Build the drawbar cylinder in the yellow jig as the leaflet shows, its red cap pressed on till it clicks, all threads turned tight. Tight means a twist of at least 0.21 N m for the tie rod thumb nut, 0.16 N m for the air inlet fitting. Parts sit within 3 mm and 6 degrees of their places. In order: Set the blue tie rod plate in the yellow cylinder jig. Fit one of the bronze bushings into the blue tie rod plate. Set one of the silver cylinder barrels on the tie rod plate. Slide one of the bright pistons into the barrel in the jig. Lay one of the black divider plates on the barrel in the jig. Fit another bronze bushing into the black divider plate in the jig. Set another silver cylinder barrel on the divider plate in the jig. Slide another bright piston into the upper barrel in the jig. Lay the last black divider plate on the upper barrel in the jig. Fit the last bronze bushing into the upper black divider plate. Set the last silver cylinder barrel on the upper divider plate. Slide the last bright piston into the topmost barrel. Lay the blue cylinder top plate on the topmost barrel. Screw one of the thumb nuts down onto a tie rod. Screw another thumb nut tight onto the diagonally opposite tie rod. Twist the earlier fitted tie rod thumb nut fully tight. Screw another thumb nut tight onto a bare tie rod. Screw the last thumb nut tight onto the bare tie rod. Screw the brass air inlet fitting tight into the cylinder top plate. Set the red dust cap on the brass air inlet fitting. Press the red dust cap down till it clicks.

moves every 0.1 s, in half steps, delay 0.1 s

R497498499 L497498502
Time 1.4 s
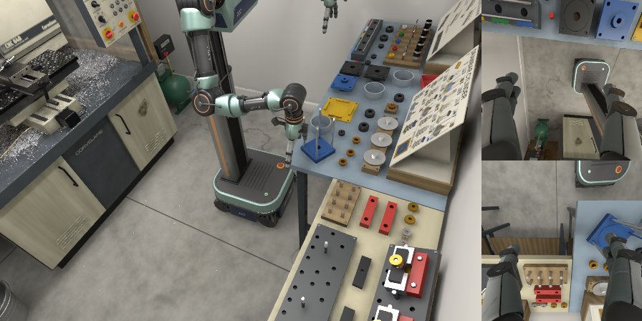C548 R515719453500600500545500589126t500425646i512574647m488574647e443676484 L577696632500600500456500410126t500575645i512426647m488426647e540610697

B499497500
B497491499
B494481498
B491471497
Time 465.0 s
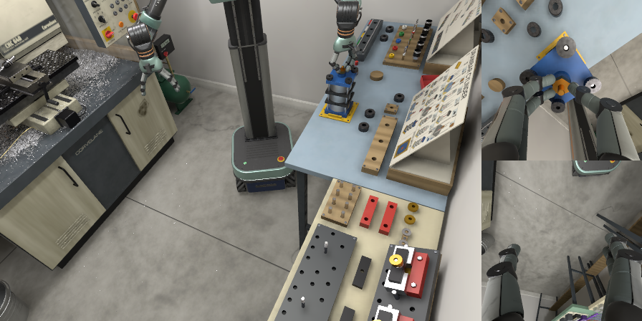C548 R385692533502599489600498500126t500425646i512574647m488574647e364665610 L574701542500600500401500486018t500518645i512482646m488483646e592662617

L501498502499612498500i500516494
L501498502498610501500
L501498502500612500500
L501498502500612500500
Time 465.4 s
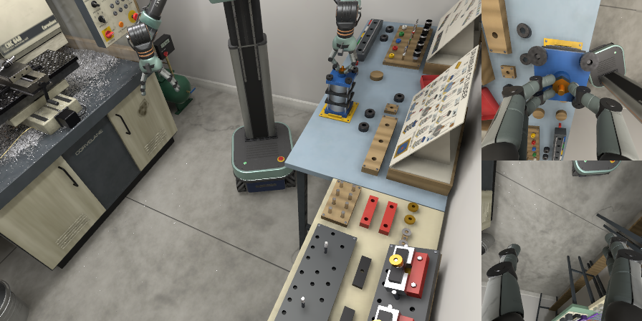C548 R385691533502599489600498500126t500425646i512574647m488574647e364665610 L574701542500600500428500569018t500518645i512482646m488483646e592662617

L501498502500612500500t500481492m500513495
L501498502500610500500
L501498502500612500500
L501498502500610500500
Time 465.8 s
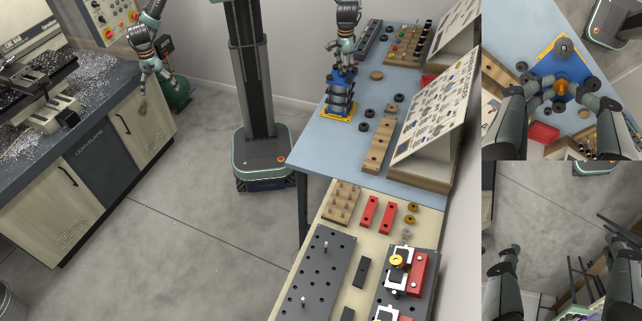C548 R385691533502599489600498500126t500425646i512574647m488574647e364665610 L574701542500600500501500600018t500518645i512482646m488483646e592661617

L501498502500614500500
L501498502500612500500
L501498502500614500500
L501498502500612500500
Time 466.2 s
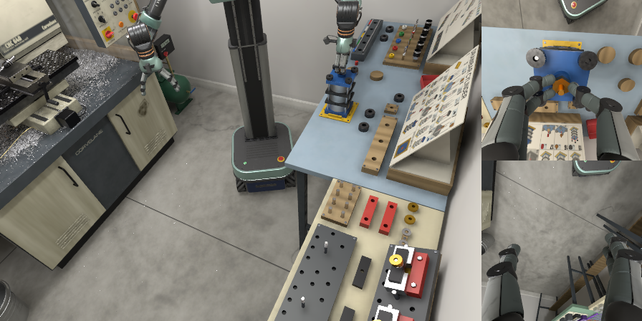C548 R385691533502599489600498500126t500425646i512574647m488574647e364665610 L574701542500600500574500568018t500518645i512482646m488483646e592661617

L501498502500612500500
L501498502500612500500
L501498502500612500500
L501498502500612500500
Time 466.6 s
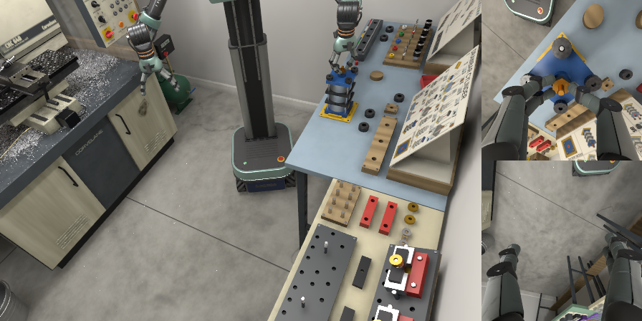C548 R385692533502599489600498500126t500425646i512574647m488574647e364665610 L574701542500600500600500493018t500518645i512482646m488483646e592661617

L499498503500612500500
L499498503500612500500
L499498503500614500500
L499498503499610498500
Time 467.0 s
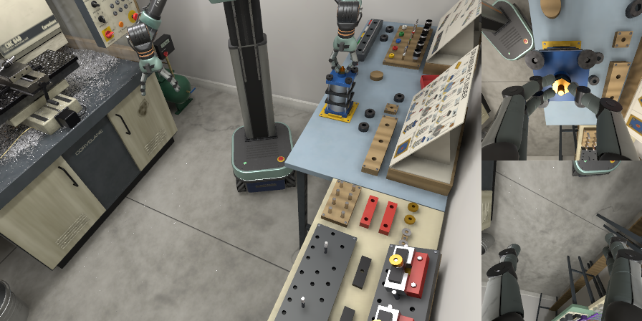C548 R385692533502599489600498500126t500425646i512574647m488574647e364665610 L574701542500600500562500422018t500518645i512482646m488483646e592661617

L499498503499610498500t500482493i500515495m500512496
L499498503500610500500
L501498502500586500500
L501498502500544500500
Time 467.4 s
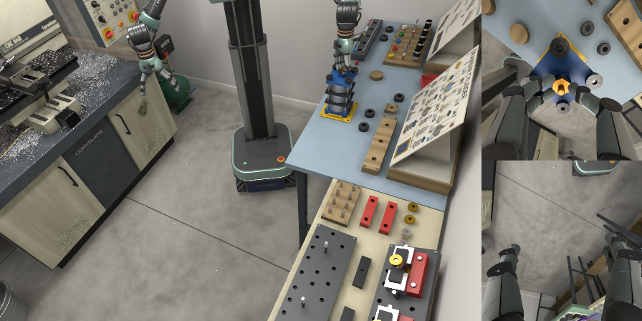C548 R385692533502599489600498500126t500425646i512574647m488574647e364665610 L574701542500600500499500400018t500518645i512482646m488483646e591662617

Lt500484493i500514495m500512496
Lt500485494m500511496
Li500513495m500510496
Lt500492497i500507498m500505498
Lt500499500i500501500m500501500
Lt500501500i500499500m500499500
Lt500502500i500497500m500498500
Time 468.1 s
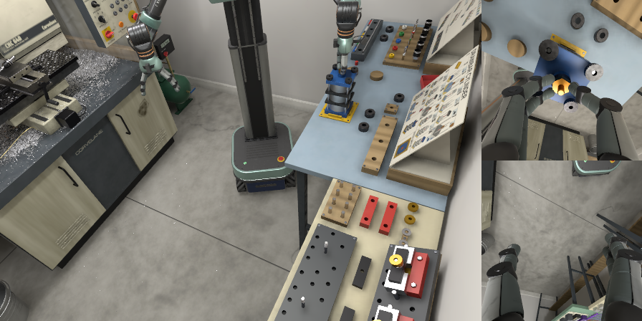C548 R385692533502599489600498500126t500425646i512574647m488574647e364665610 L574701542500600500488500401023t500520645i512480647m488481646e591662617

Lt500503500i500496500m500496500
Lt500505500i500495500m500495500
Lt500505500m500494500
Lm500497500
hold
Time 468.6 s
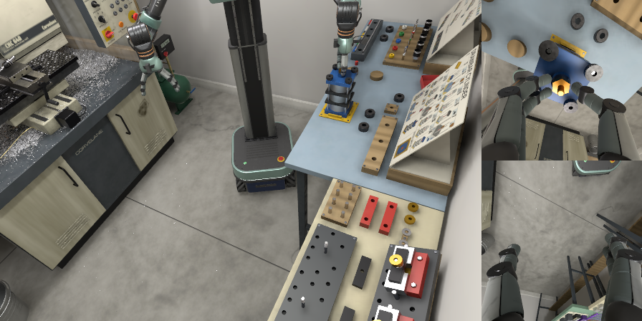C548 R385692533502599489600498500126t500425646i512574647m488574647e364665610 L574701542500600500488500401032t500525645i512476647m488475646e591662617

hold
L499498503500476500500
L499498503500434500500
L501498502498404501500
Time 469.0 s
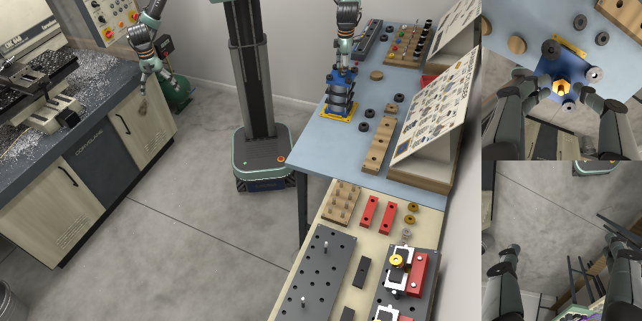C548 R385692533502599489600498500126t500425646i512574647m488574647e364665610 L574701542500600500519500402034t500526645i512475647m488475646e591662617

L502498503498390501500
L500498504500390500500
L500498504500392500500
L499498503500392500500
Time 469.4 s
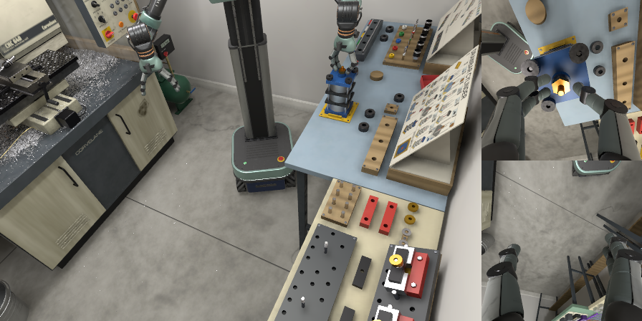C548 R385691533502599489600498500126t500425646i512574647m488574647e364665610 L574701542500600500583500445034t500526645i512475647m488475646e592661617

L499498503500390500500
L499498503500388500500
L501498502500388500500
L501498502500392500500
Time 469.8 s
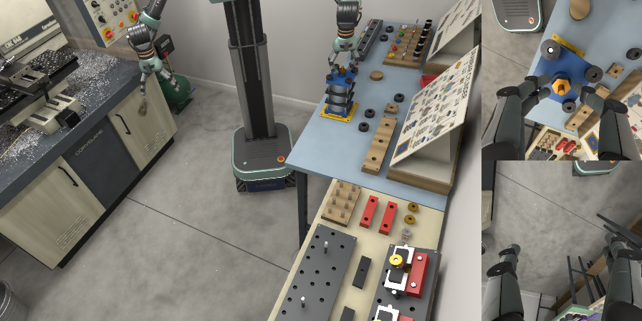C548 R385692533502599489600498500126t500425646i512574647m488574647e364665610 L574701542500600500597500523034t500526645i512475647m488475646e592661617

L499498503500392500500
L499498503500390500500
L499498503498390501500
L499500503498392501500
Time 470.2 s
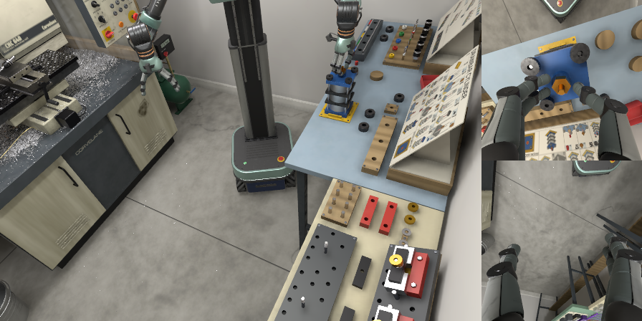C548 R385692533502599489600498500126t500425646i512574647m488574647e364665610 L574701542500600500551500586034t500526645i512475647m488475646e592661617

L500498504500390500500
L500498504500390500500
L499498503500390500500
L499498503500390500500
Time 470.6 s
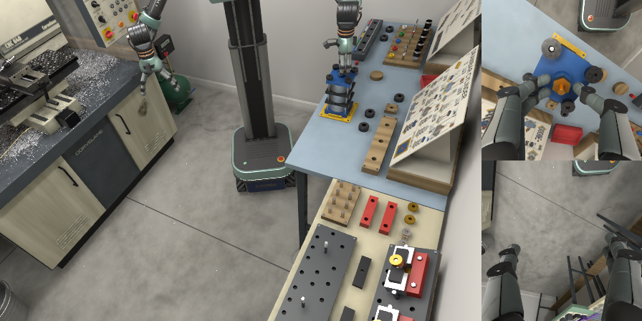C548 R385691533502599489600498500126t500425646i512574647m488574647e364665610 L574701542500600500473500596034t500526645i512475647m488475646e592661617

L499498503500392500500
L498498501500392500500
L498498501500390500500
L499498503500390500500
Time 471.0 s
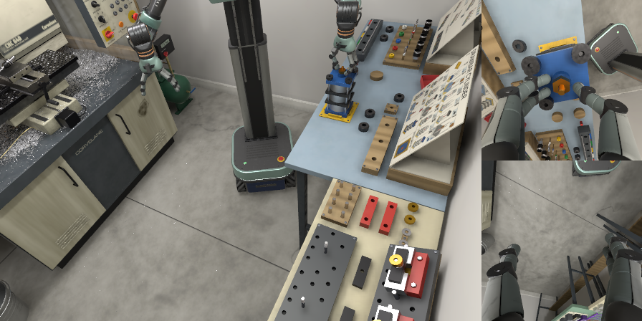C548 R385691533502599489600498500126t500425646i512574647m488574647e364665610 L574701542500600500417500556034t500526645i512475647m488475646e592662617

L501498502500390500500
L501498502500390500500
L500498500499390498500
L499498503499412498500
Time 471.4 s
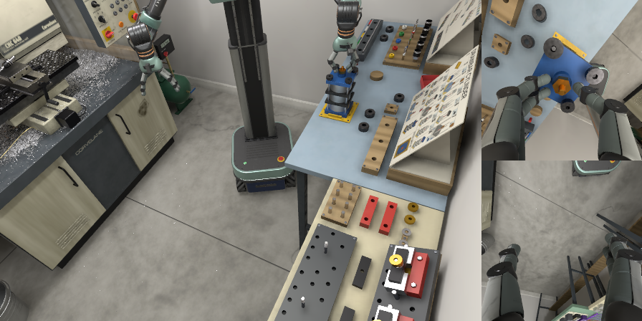C548 R385691533502599489600498500126t500425646i512574647m488574647e364665610 L574701542500600500402500480034t500526645i512475647m488475646e591662617

L499498503498456501500
hold
L499500503500500500500
hold
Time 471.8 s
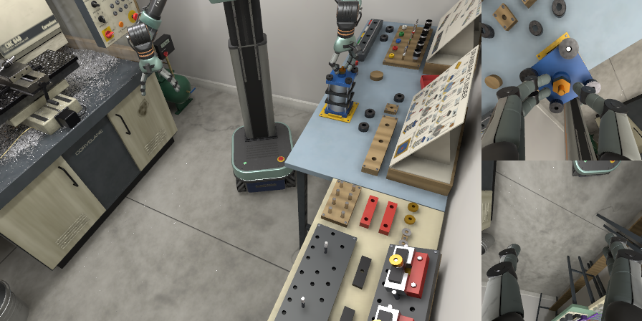C548 R385691533502599489600498500126t500425646i512574647m488574647e364665610 L574701542500600500408500461034t500526645i512475647m488475646e592661617

hold
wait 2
Lt500495500i500506499m500504500
hold
Lt500495500i500505500m500504500
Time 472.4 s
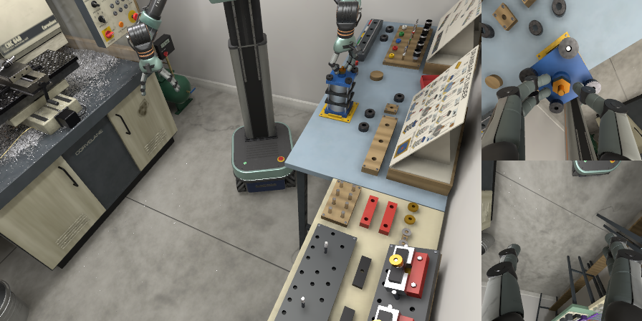C548 R385691533502599489600498500126t500425646i512574647m488574647e364665610 L574701542500600500408500461029t500524645i512478646m488477646e592662617

L501498502t500496500i500504500m500504500
Lt500497500m500504500
Lt500494498i500504499m500503499
Lt500483492i500513495m500512495
Lt500473486i500521491m500520492
L499496503500524500500t500475488i500519492m500518493
